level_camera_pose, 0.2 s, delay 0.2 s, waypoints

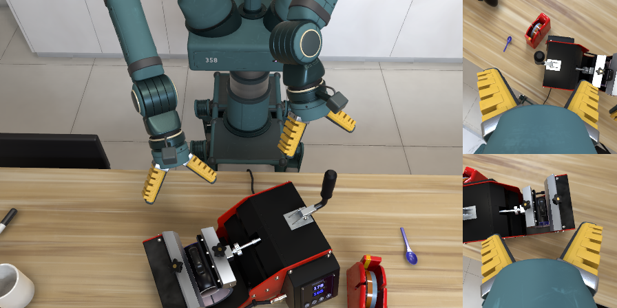R -99 695 414, 21 80 -57, -92 -3 -39, 87. L 165 608 469, 29 86 -42, -91 13 -38, 87. Camera 1735, 0 81 59, 100 0 0
R475674353521580443408497461087 L541652367529586458409513462087

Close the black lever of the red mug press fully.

R475674353522579443408497461087 L541651368529586458409511461087
